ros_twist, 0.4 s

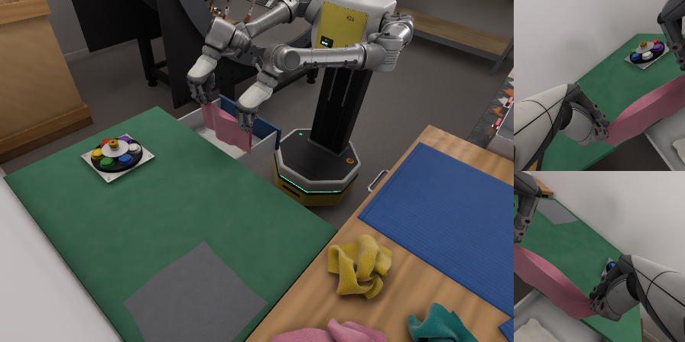R 840 -115 983, 2 0 -100, 100 3 2, 0, tips 16 36 134, 25 49 134, 7 49 135, -11 46 60. L 841 86 982, 2 0 -100, -100 4 -2, 0, tips 16 -38 135, 26 -52 135, 6 -53 136, -11 -46 60. Base. Camera 1447 606 1593, -56 -42 -71, -65 76 6

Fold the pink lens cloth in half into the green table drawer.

right_twist: {linear: {x: -0.094, y: -0.064, z: -0.011}, angular: {x: 0.00, y: 0.00, z: 0.00}}
right_gripper: {position: 0.000}
right_thumb: {thumb_x: 0.000, thumb_y: 0.000, thumb_z: 0.000}
right_index: {index_x: 0.000, index_y: 0.000, index_z: 0.000}
right_middle: {middle_x: 0.000, middle_y: 0.000, middle_z: 0.000}
right_ring: {ring_x: 0.000, ring_y: 0.000, ring_z: 0.000}
left_twist: {linear: {x: -0.092, y: -0.066, z: -0.017}, angular: {x: 0.00, y: 0.00, z: 0.00}}
left_gripper: {position: 0.001}
left_thumb: {thumb_x: 0.000, thumb_y: 0.000, thumb_z: 0.000}
left_index: {index_x: 0.000, index_y: 0.000, index_z: 0.000}
left_middle: {middle_x: 0.000, middle_y: 0.000, middle_z: 0.000}
left_ring: {ring_x: 0.000, ring_y: 0.000, ring_z: 0.000}
cmd_vel: {linear: {x: 0.000, y: 0.000}, angular: {z: 0.000}}
